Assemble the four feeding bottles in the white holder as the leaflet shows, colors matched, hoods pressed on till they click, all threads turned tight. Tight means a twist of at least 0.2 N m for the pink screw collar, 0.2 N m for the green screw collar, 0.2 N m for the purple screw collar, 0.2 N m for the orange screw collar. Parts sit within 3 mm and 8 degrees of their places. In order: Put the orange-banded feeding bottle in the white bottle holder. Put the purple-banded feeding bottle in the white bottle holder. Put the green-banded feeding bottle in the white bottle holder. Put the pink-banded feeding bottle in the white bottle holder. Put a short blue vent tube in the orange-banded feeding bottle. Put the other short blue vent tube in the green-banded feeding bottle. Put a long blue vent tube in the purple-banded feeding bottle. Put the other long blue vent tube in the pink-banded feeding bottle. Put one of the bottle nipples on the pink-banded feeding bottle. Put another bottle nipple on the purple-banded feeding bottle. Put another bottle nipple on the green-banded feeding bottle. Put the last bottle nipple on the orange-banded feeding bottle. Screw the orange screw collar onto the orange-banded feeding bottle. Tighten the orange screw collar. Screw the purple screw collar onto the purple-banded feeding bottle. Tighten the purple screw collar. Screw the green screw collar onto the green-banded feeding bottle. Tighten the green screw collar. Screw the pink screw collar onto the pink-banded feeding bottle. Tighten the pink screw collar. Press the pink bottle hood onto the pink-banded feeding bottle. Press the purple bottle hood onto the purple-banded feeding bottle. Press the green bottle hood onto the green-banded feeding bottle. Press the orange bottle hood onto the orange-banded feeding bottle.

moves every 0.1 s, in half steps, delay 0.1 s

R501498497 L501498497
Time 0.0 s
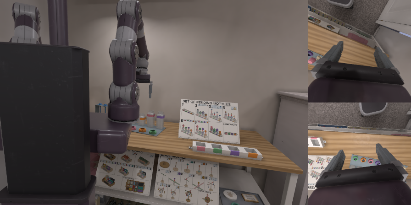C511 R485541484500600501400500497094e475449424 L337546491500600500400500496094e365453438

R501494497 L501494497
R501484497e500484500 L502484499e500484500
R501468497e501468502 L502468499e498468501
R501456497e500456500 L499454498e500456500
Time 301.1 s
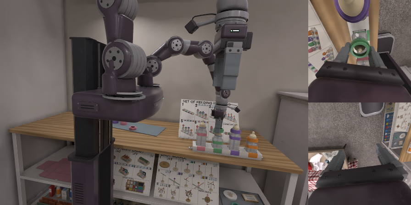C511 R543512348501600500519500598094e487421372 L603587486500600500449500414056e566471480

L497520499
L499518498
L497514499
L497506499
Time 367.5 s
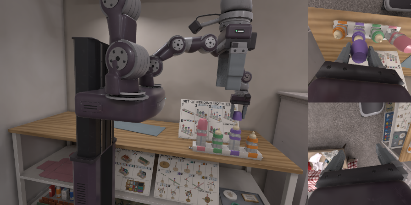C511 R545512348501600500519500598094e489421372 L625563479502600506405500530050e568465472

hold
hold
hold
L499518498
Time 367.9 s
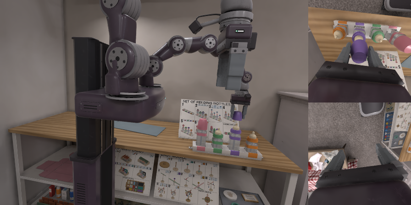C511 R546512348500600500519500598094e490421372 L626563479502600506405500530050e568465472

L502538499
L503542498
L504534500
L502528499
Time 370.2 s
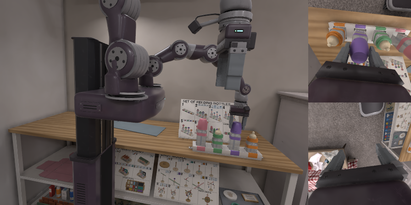C511 R545512348501600500519500598094e490421372 L627579479502600507405500530056e572477472

L497506499
L497512499
L497518499
L496522500
L496524500
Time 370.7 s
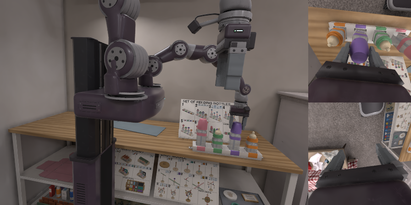C511 R545512348501600500519500598094e490421371 L627579479503600507405500530056e573478472

L498520501
L496512500
L496502500
L497492499
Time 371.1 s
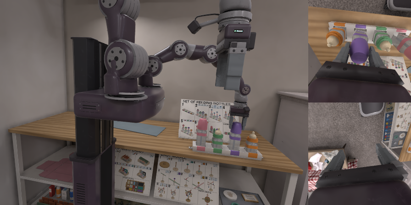C511 R545512348501600500519500598094e490421371 L627580479503600507405501530056e573478472

L497486499
L496482500
R494498499 L496484500
hold
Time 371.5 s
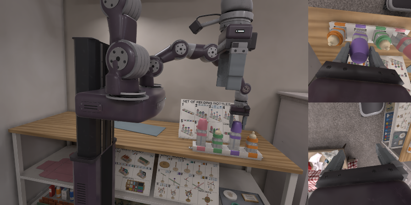C511 R546512348500600500519500598094e490421372 L627578479502600506405500530056e572476473

hold
hold
hold
hold
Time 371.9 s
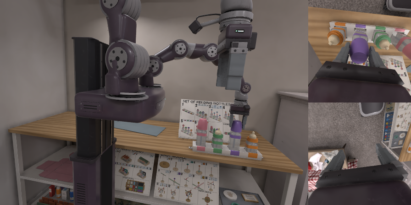C511 R546512348501600500519500598094e490421372 L627577479502600506405500530056e572476473

hold
L497504499
L497510499
L497512499
L497508499
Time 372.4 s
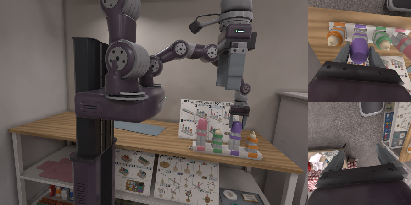C511 R546512348501600500519500598094e490421372 L627579479502600506405500530056e572477473

L497504499
hold
hold
hold
L498502501500500500516
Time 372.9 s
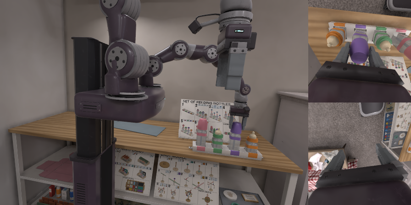C511 R546512348501600500519500598094e490421371 L627580479502600506405500530056e572478473

hold
hold
hold
L497480499
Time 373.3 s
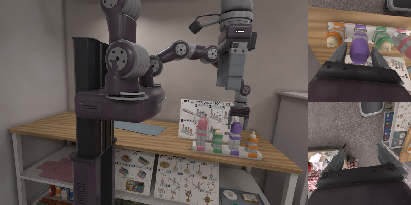C511 R546512348500600500519500598094e490421371 L627580479502600506405500530072e572478473

L497448499
L492426503
L485418510
L467424523
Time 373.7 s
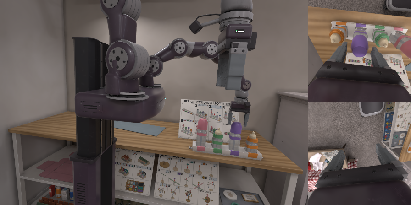C511 R546512348500600500519500598094e490421372 L626572480503600506405501530072e570471473

L446434542498502501500
L425446557
L414458566
L411472569499500503500
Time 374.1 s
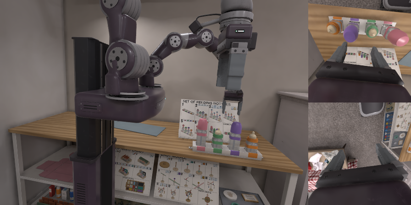C511 R546512348500600500519500598094e490421371 L616558487503600506405501531072e561456477

L412480570499502503500
L410486571
L408490571
L408494571499500503500
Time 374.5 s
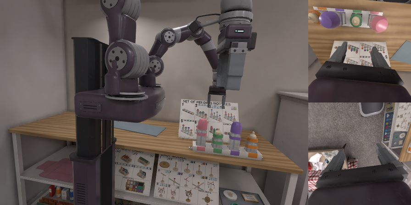C511 R546512348500600500519500598094e490421371 L601554500503600505405501532072e550446484

L408496571499502503500
L408498571
L408500571
L409504570
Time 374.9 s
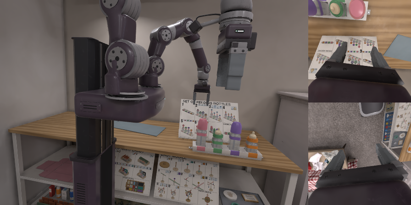C511 R546512348500600500519500598094e490421371 L579553516503600504406501533072e540442492

L409506570
L410508571501502502500
L409508572
L409510572
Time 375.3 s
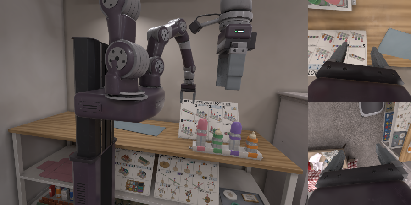C511 R546512348501600500519500598094e490421371 L561554531503600504406501534072e530440500

L409512570
L409514570
L409514570502502503500
L409516570
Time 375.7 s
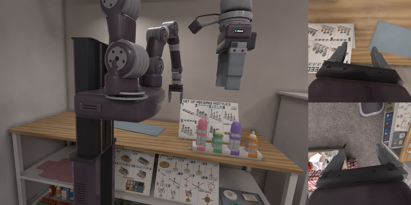C511 R546512348501600500519500598094e490421371 L544556543503600503406502534072e521442509

L412518570
L412520570503502501500
L411522569
L411524569
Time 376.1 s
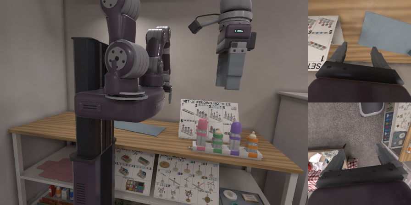C511 R545512348501600500519500598094e490421371 L524561560503600504407501536072e512447519

L411526569504500502500
L412528570
L414530569
L414536567503502501500
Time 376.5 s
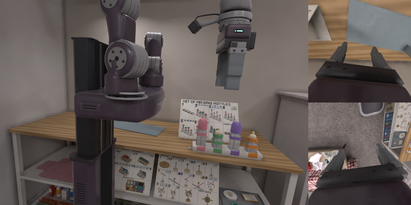C511 R545512349501600500519500598094e490421371 L505566574503600505407501536072e501455528

L416540565
L420546561
L430552554504500502500
L448552541
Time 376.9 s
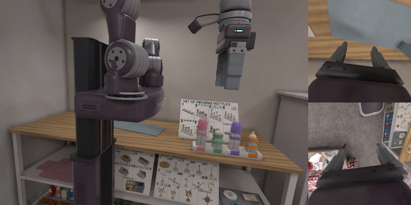C511 R545512349501600500519500598094e490421371 L488575588503600505407501537072e491468537

L468546525
L483532511
hold
L499502498
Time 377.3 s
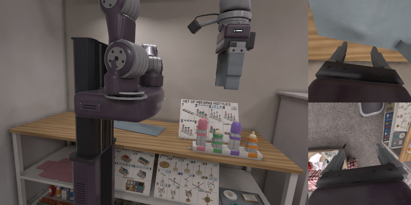C511 R545512349501600500519500598094e490421371 L480585594503600505407501537072e486479541

hold
hold
hold
L502498499
L503498498
